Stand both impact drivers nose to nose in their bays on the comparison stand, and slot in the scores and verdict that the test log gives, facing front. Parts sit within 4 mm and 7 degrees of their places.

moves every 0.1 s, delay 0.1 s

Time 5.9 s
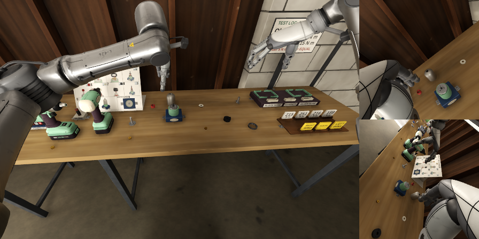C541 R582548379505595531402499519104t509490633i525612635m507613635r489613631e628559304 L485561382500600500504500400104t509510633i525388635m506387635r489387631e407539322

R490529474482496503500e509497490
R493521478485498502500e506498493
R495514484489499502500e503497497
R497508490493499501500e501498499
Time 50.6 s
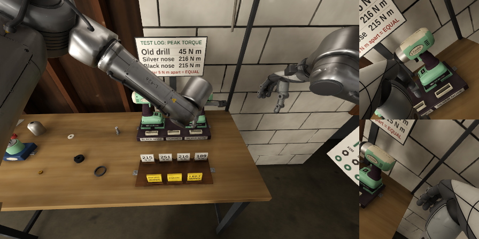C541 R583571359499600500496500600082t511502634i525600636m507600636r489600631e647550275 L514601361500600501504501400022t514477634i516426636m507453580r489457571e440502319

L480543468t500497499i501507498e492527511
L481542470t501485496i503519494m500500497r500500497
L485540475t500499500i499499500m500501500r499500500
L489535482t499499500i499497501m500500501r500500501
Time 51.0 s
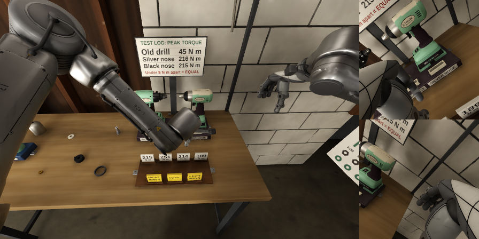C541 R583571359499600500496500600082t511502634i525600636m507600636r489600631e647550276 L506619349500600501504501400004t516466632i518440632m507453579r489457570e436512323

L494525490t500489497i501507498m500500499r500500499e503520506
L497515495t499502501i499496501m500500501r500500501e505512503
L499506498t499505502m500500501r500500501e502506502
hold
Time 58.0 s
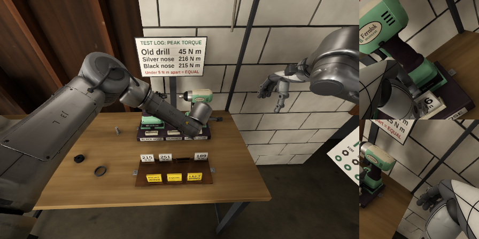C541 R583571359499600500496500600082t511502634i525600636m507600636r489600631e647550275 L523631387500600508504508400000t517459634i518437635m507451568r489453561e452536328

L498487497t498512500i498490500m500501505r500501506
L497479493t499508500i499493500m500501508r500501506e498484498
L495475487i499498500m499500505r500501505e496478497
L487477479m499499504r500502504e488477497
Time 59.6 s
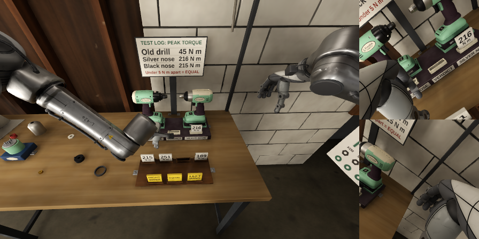C541 R584571359499600500496500600082t511502634i525600636m507600636r489600631e647550275 L472622350500600503504503400013t515470634i516428635m507453580r489457571e404519317

L471514482498500500500e477511490
L484515490e487512496
L494513496e496511501
L499508498
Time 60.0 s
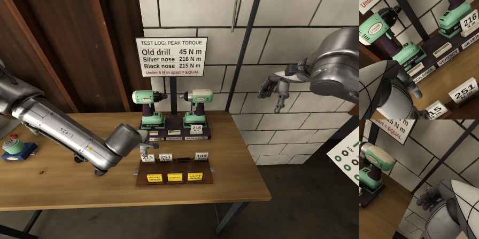C540 R584571359499600500496500600082t511502634i525600636m507600636r489600631e647550276 L463627344500600501504501400013t515470634i516428635m507453580r489457571e393523312

L499502499
hold
hold
L499502499i500501500
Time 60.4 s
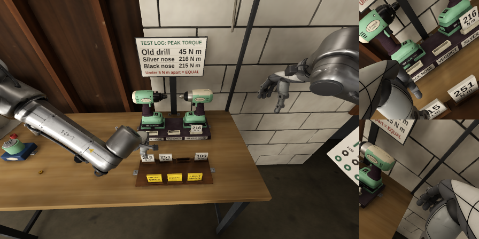C541 R584571359499600500496500600082t511502634i525600636m507600636r489600631e647550275 L462629344500600500504500400013t515470634i516428635m507453580r489457571e392525313

L499506499t500497500i500504500
L499512499499500500500e498517502
L499516499t500497500i500505500e495524502
L499516499t500497500i500505500e495523502
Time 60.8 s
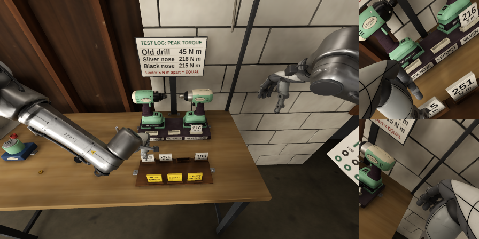C540 R584571359499600500496500600082t511502634i525600636m507600636r489600631e647550275 L462632344500600499504499400009t516468634i516432635m507453580r489457571e392528313

L499512499i500505500
Lt501497501i501505500
L499502498i501505500
Lt501496500i501505500
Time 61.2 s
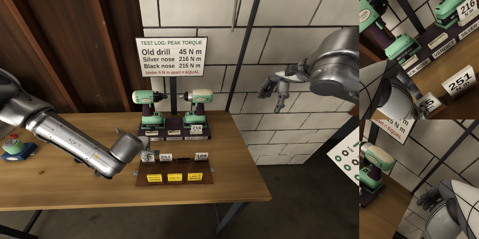C541 R584571359499600500496500600082t511502634i525600636m507600636r489600631e647550275 L462637344500600499504499400003t516464634i517438636m507453580r489457571e391535314

Lt501495500i500505500
Lt501495500i500504500
Lt501487495i502514494m500500499r500500499
L499497499t503473488i506528485m500500496r500500497
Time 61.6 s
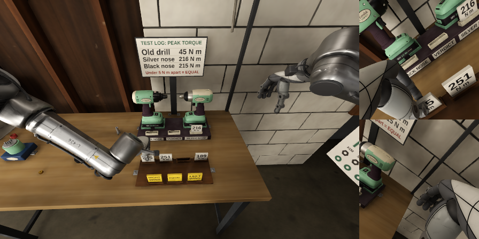C540 R584571359499600500496500600082t511502634i525600636m507600636r489600631e647550275 L462637344500600500504500400000t516462635i517441637m507453580r489457571e391535314

L499494499t505462480i508537477r500500497
L500486501t505463481i508535478m500500497r500500497
L500479504t505463481i508536478m500500497r500500497
L499474515500500501500t504464481m500500497r500500497e502476496
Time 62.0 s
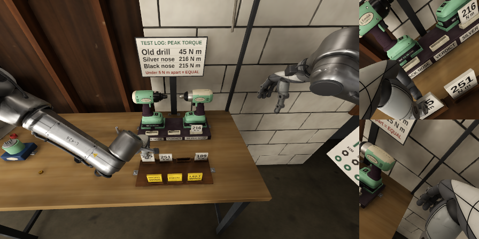C541 R584571359499600500496500600082t511502634i525600636m507600636r489600631e647550275 L462633344500600499504500400000t517460634i518443635m507452576r489457567e390533313

L499474527501500502500t504464481m500500497r500499497e509474499
L500479541502500504500t504464481m500500497r500499497e516478504
L501485550502500506500t504464481m500500497r500499497e522484509
L500491555502500507500t504464481m500500497r500499497e528490512
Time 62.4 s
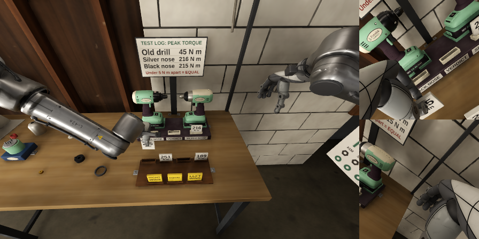C540 R584571359499600500496500600082t511502634i525600636m507600636r489600631e647550276 L462624358496600501504501400000t517460634i518443635m507452571r489456563e393523313

L501493555503500508500t504464482m500500497e530495514
L500497548503500507500t504464482m500499498r500499499e527500513
L500500539503501505500t504464482r500499499e524505512
L499503526502500503500t504464481e516509509
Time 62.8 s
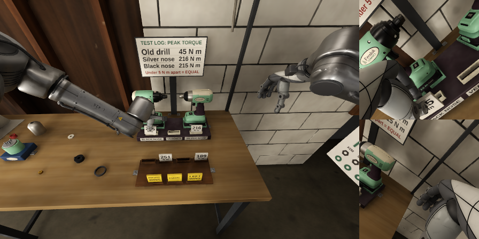C541 R584571359499600500496500600082t511502634i525600636m507600636r489600631e647550275 L462622379486599503503503400000t517460634i518443635m507452568r489454561e404520317

L499504514t504464482e508509506
L498503505t504464482e503507503
Lt504464482e502504502
L499500498501500500500t504464482
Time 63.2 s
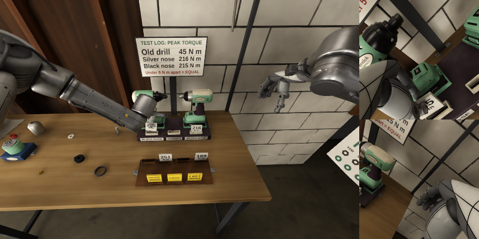C541 R584571359499600500496500600082t511502634i525600636m507600636r489600631e647550275 L462624385484599504503504400000t517460634i518443635m507451568r489454560e408522320

Lt504464482
Lt504464482
Lt504464482
Lt504464482
Lt504464482
L498500499t504464482
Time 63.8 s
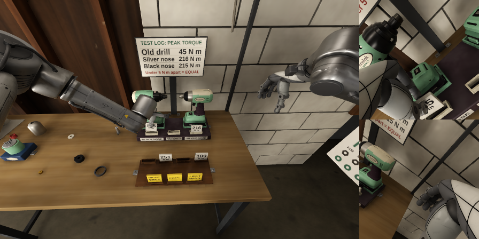C541 R584571359499600500496500600082t511502634i525600636m507600636r489600631e647550275 L462624385484599505503505400000t517460634i518443635m507451568r489454560e408522320

Lt504464482
Lt504464482
Lt504464482
L499499498t504464482
Lt504464482
L499500499498499500500t504464482
L499502499t504464482
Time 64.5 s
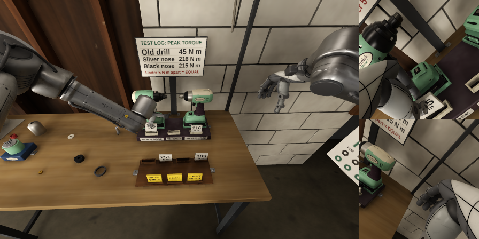C541 R584571359499600500496500600082t511502634i525600636m507600636r489600631e647550275 L462624385484599505503505400000t517460634i518443635m507451568r489454560e408523320

L499503499499499500500t504464482
L499504499t503464482
L499504499t503464482
L500504498t503464482
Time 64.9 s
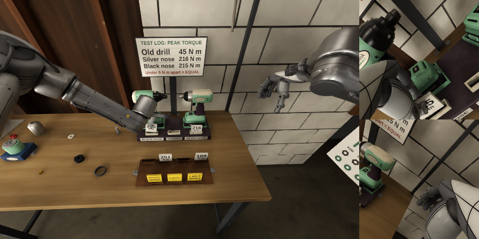C541 R584571359499600500496500600082t511502634i525600636m507600636r489600631e647550275 L462626385484599502505503400000t517460634i518443635m507451568r489454560e408523320

L502502498t503464482
L501502499500500499500t503464482
L498504499500500496500t503464482
L494506499500500492500t503464482
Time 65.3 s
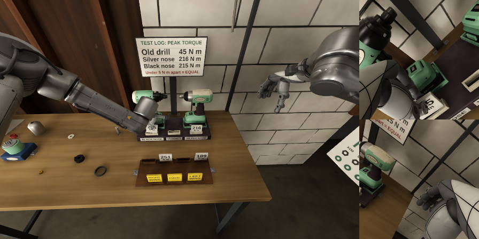C541 R584571359499600500496500600082t511502634i525600636m507600636r489600631e647550275 L462627385484599502505503400000t517460634i518443635m507451568r489454560e409525321

L491506499501500488500t503464482
L491505498501500488500t503464482e479512493
Lt503464482e489506496
Lt503464482
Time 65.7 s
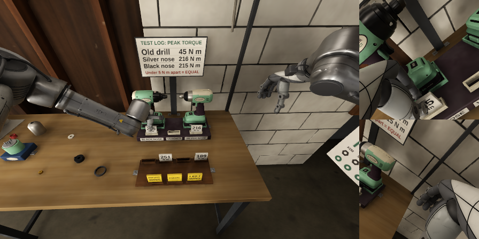C541 R584571359499600500496500600082t511502634i525600636m507600636r489600631e647550275 L461630385498600503505503400000t517460634i518443635m507451568r489454560e401529318

Lt503464482
Lt503464482
Lt503464482
Lt502472488i506529485
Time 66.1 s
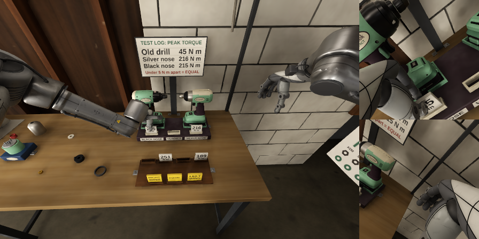C541 R584571359499600500496500600082t511502634i525600636m507600636r489600631e647550275 L460630385499600503505503400000t517460634i518443635m507451568r489454560e399529318

L498500499t500490497i502510496
L499501499t500501500i500499500
hold
hold
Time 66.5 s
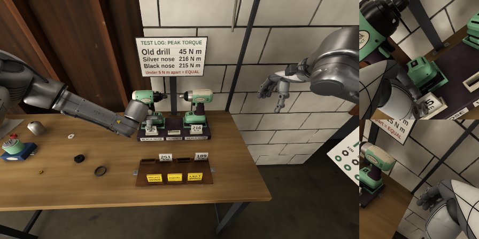C541 R584571359499600500496500600082t511502634i525600636m507600636r489600631e647550275 L460630385499600503505503400000t517461634i518441636m507451568r489454560e400530318

Lt500500499i500500499
L499498498t500502499i500498499
L499494498t499506500i499492500m500501503r500501503
L499488497t498510500i498487500m500502505r500502506
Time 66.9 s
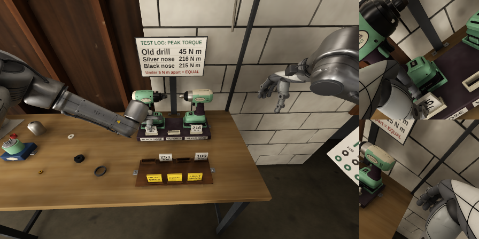C541 R584571359499600500496500600082t511502634i525600636m507600636r489600631e647550275 L460630385499600503505503400002t516464633i518439635m507451568r489454560e400530318

L499480493t499506501i499491501m500503505r500503507
L501475488m500500506r500501506
L506477477t500499500m500500505r500500505
L511483466499500500500t500499500m500499505e499484495
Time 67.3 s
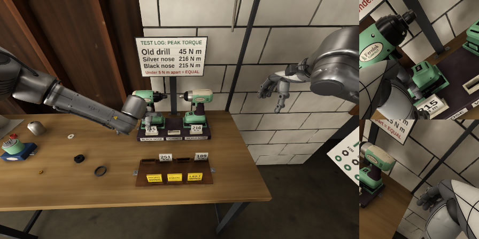C541 R584571359499600500496500600082t511502634i525600636m507600636r489600631e647550275 L461622382499600503505503400014t515471634i516428636m507454576r489457568e398525316

L518492457r500500502e504488499
L523498453e510496504
L527503451499501500500m499500501e513501507
L527503451e517504509
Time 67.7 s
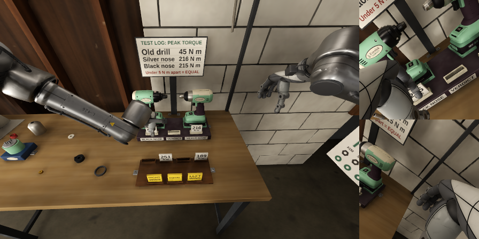C540 R584571359499600500496500600082t511502634i525600636m507600636r489600631e647550275 L469619365500600503505503400013t515470634i517428636m507453579r489456571e399520315

L527504450m500500501e520504511
L527503450498500500500e524505512
L527503450e528507513
L527503451e530508514
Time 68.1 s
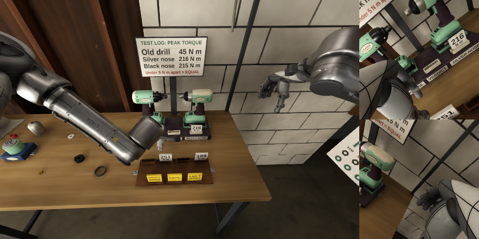C541 R584571359499600500496500600082t511502634i525600636m507600636r489600631e647550275 L481621345500600502505502400013t515470634i517428636m507453580r489456571e406522319

L526504452e534509514
L525506454499501500500e537511513
L520510462e533515511
L514513472499500500500e526518509
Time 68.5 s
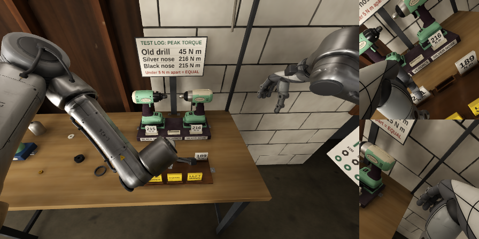C540 R584571359499600500496500600082t511502634i525600636m507600636r489600631e647550275 L492623326500600501504501400013t515470634i517428636m507453580r489456571e420526325

L507514485e515516506
L502512494e505511504
L499507498
hold
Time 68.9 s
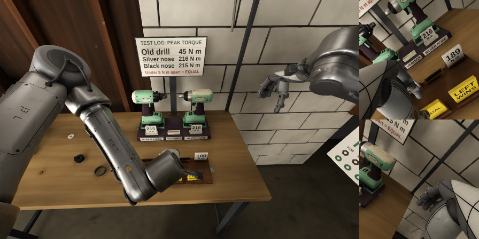C541 R583571359499600500496500600082t511502634i525600636m507600636r489600631e647550276 L495628320500600500504500400013t515470634i517428636m507453580r489456571e428532327

hold
hold
hold
L499502499t500499500i500504499
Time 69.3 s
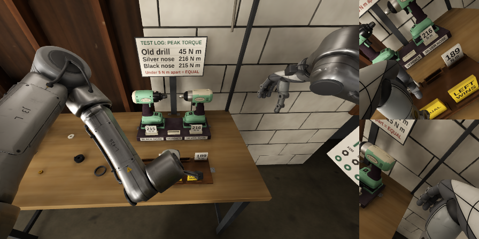C540 R583571359499600500496500600082t511502634i525600636m507600636r489600631e647550276 L495628320500600500504500400013t515470634i517428636m507453580r489456571e428533327

L499506499t501495500i500507499
L499511499i500506500
L499515499t501496500i500504500
L499516499t501496500i501504500
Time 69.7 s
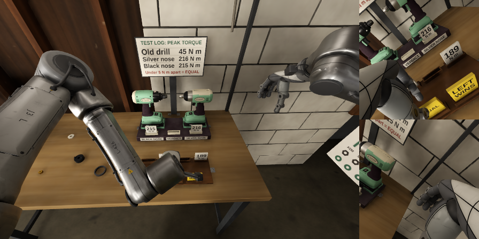C540 R583571359499600500496500600082t511502634i525600636m507600636r489600631e647550276 L495632320500600500504500400006t516466634i517435636m507453580r489456571e428535328

L499512499t501496500i501505500
L499507499t501496500
L499503499t500496500i500505500e500500501
Lt500501500
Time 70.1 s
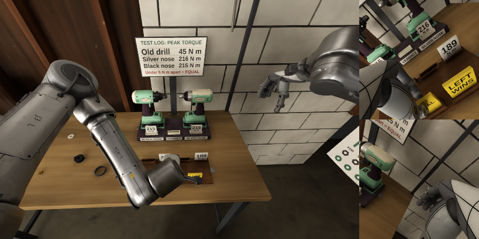C541 R583571359499600500496500600082t511502634i525600636m507600636r489600631e647550276 L495636321500600500504500400000t517462634i518439636m507453580r489456571e429540328

Lt501487496i502514495m500500498r500500499
Lt503473488i505526486m500500496r500500497
Lt505462480i508534479
L499497499t504463481i507533480m500500497r500500497
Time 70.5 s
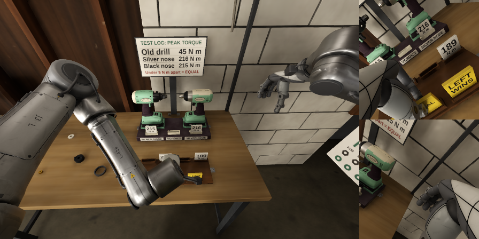C540 R583571359499600500496500600082t511502634i525600636m507600636r489600631e647550276 L495637321500600500504500400000t517460634i518442635m507453577r489456569e429540328

L499494499t504464482i507535480m500500497r500500497
L499486499t504465482m500500497r500500497
L499478500t504464481i507535479m500500497r500499497
L499470505t504464482m500500497r500499497e491470496
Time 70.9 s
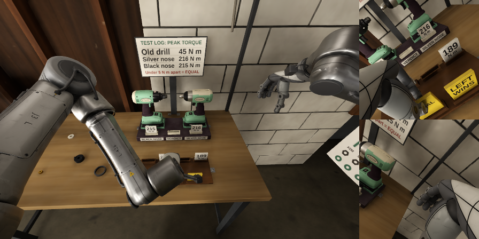C541 R583571359499600500496500600082t511502634i525600636m507600636r489600631e647550275 L495633321500600500504500400000t517459633i518442635m507453574r489456565e429538328

L499466512t504465482m500500497r500499497e490464493
L499469524t504465482i507535479m500500497r500499497e484466492
L498476535t504465482m500499497e482474491
L498484546t504465482r500499498e484482492
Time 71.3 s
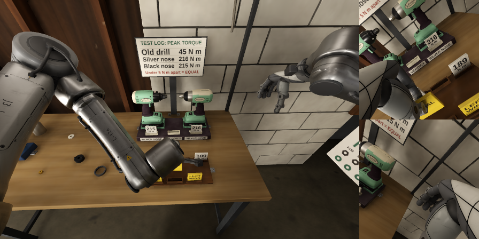C540 R583571359499600500496500600082t511502634i525600636m507600636r489600631e647550276 L495621328500600500504500400000t517459633i518442635m507453570r489455561e424526326

L497491552t504465482m500499498r500499499e488489494
L498496554t504465482e493496497
L498499554501501502500t504465482e499500500
L498502554502501504500t504465482e509504503
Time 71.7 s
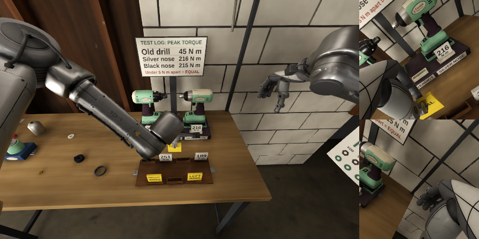C541 R584571359499600500496500600082t511502634i525600636m507600636r489600631e647550276 L494618349499600499504500400000t517459633i518442635m507451568r489454560e420520323

L499504554503500506500t504465482e515505505
L499506553503500507500t504465482e522509507
L499508551504500508500t504465482e523511507
L498509544504500507500t504465482e522514507
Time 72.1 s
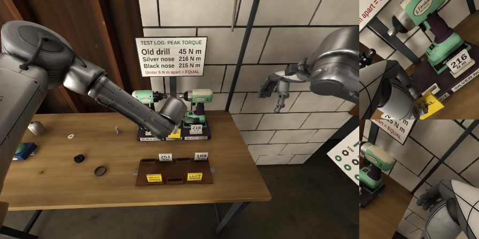C541 R584571359499600500496500600082t511502634i525600636m507600636r489600631e647550275 L493620372490600502504502400000t517459633i518442635m507451567r489454560e425521324

L499510535503500505500t504465482e518516506
L499508523t504465482e512512504
L498506512t504465482
L498503504t504465482
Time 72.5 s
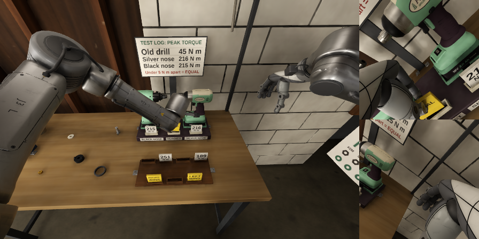C541 R583571359499600500496500600082t511502634i525600636m507600636r489600631e647550275 L493623386484599504503505400000t517459633i518442635m507451567r489454560e432525326

Lt504465482
Lt504465482
Lt504465482
Lt504465482
L499500497501499500500t504465482
L499500497502499500500t504465482
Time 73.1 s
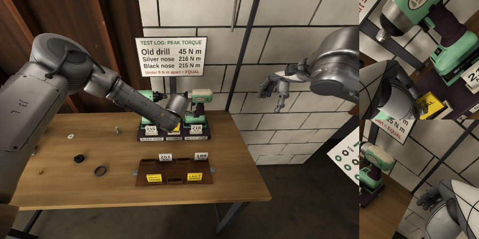C541 R583571359499600500496500600082t511502634i525600636m507600636r489600631e647550275 L493624387484599505503505400000t517459633i518442635m507451567r489454560e432526327

L499502497502499500500t504465482
L499503498t504465482
L499504498t504465482
L500504499t504465482
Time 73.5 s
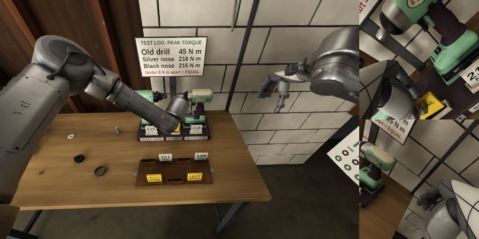C541 R583571359499600500496500600082t511502634i525600636m507600636r489600631e647550275 L493625386484598506505507400000t517459633i518442635m507451567r489454560e432528327

L501503499t504465482
L502502499t504465482
L500503498500500497500t504465482
L497506498500500494500t504465482
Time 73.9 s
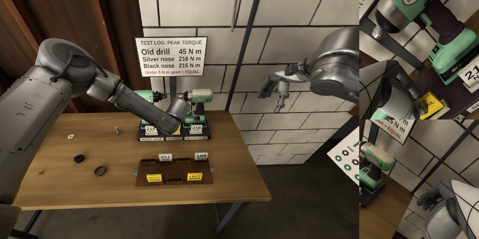C541 R583571359499600500496500600082t511502634i525600636m507600636r489600631e647550275 L493627386484598506505507400000t517459633i518442635m507451567r489454560e433529327

L492507498500500490500t504465482
L490506499501500487500t504465482
Lt504465482
L496501499500500496500t504465482
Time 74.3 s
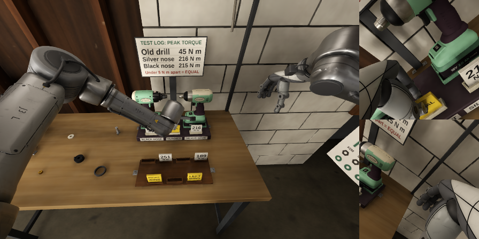C541 R583571359499600500496500600082t511502634i525600636m507600636r489600631e647550275 L492630386496600507506507400000t517459633i518442635m507451567r489454560e424533327

L500498499t504465482
Lt504465482
Lt504465482
Lt504465482
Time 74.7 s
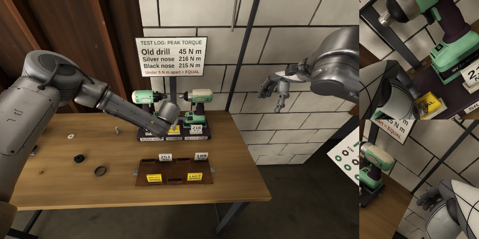C541 R584571359499600500496500600082t511502634i525600636m507600636r489600631e647550275 L492630386500600507506507400000t517459633i518442635m507451567r489454560e422534326

L498500499t501481493i503519492
Lt500499500i500501500
L499501498t500501500i499500500
Li499500500
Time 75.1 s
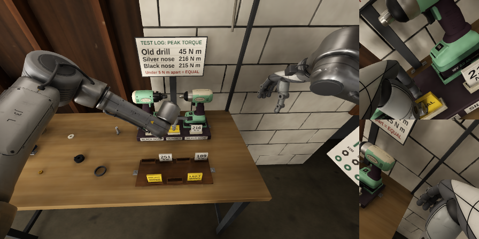C541 R583571359499600500496500600082t511502634i525600636m507600636r489600631e647550275 L492630386500600507506507400000t517460634i519441636m507452567r489454560e422535326

L499500499t500500499i500500499
L499499499t500501499i500500499
L499497499t499504500i499495499m500500501e503496500
L499492498t498509500i498490499m500500502r500502505
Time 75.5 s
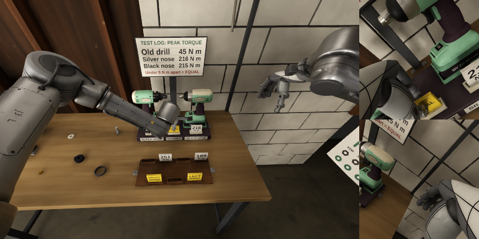C541 R583571359499600500496500600082t511502634i525600636m507600636r489600631e647550275 L492630386500600507506507400000t517462633i518439635m507452567r489454560e422535327

L499485496t498511501i498487500m500501507r500503507
L499478492t498510501i499488501m500503507r500502508
L493473486t498510500i500490500m500501507r500501506
L484470481t498510500i500490500m499499504e484475491
